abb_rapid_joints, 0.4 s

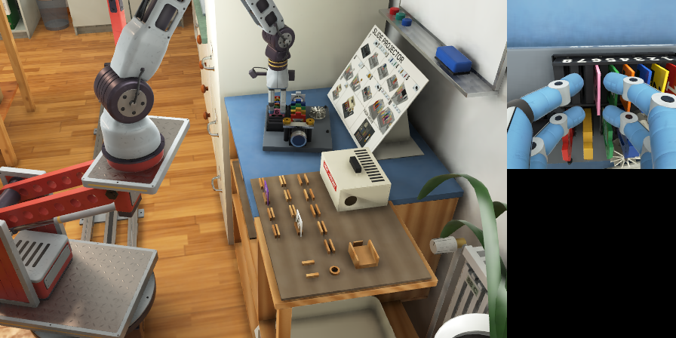R joints -42 31 117 4 31 -58, 644 334 88, 0 5 -100, -12 99 5, 18, tips 19 -15 147, 18 20 148, -18 19 147, -18 -15 147. Torso joints 412. Base. Camera 821 -1081 924, -14 78 -61, 99 17 -1
MoveAbsJ [-41.6,30.8,116.9,3.9,30.7,-58.3], vmax, fine, tool0;
g_MoveTo 18.3;
Set_thumb [18.7,-14.7,146.7];
Set_index [18.4,19.5,147.8];
Set_middle [-18.4,19.0,147.5];
Set_ring [-18.4,-14.9,146.9];
Set_torso [411.5];
Set_base [0.0,0.0,0.0];

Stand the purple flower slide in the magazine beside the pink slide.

MoveAbsJ [-40.7,24.9,116.8,3.2,36.5,-56.3], vmax, fine, tool0;
g_MoveTo 14.8;
Set_thumb [18.7,-14.1,146.7];
Set_index [18.4,15.4,147.0];
Set_middle [-18.4,16.1,147.3];
Set_ring [-18.4,-14.4,146.8];
Set_base [0.0,-0.1,0.0];
